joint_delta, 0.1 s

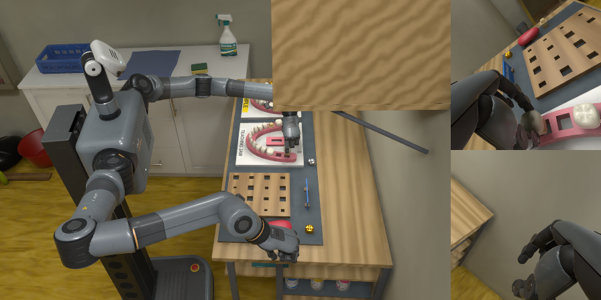R joints 85 114 -85 120 88 -50 30, 540 -429 330, 0 -1 -100, 100 -1 0, 13, tips 17 26 123, 25 66 125, 6 44 75, -13 40 67. L joints 50 45 -41 66 98 -76 -70, 640 224 94, 1 0 -100, -5 100 0, 15, tips 16 -24 124, 25 -66 125, 6 -44 64, -14 -43 56. Torso joints 770. Camera 473 -1008 1270, -6 73 -69, 100 -1 -9

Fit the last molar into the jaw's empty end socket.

R500500500500500500500501t500499500i500500500m500499500r500500500 L495502497510492510521486t502489498i499510497m500500500r500500500
